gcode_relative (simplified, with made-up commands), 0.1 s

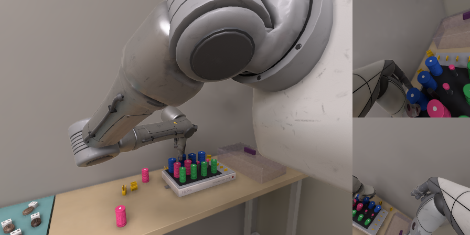R 485 -180 530, 0 0 -100, 100 0 0, 104, tips 9 -10 133, 25 112 135, 7 113 135, -11 113 131. L 644 -2 104, 0 0 -100, -81 58 0, 19, tips 14 -25 134, 17 -73 135, 7 -48 68, -11 -47 60. Base. Camera -109 379 466, 88 -42 -21, -43 -90 -2

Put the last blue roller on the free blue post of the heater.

T2 G91 G1 X0.0 Y-0.3 Z-0.2 A0.0 B0.0 C0.0 S3.8
T2 M100 (thumb) -0.9 1.8 0.2
T2 M100 (index) -0.2 -1.4 0.5
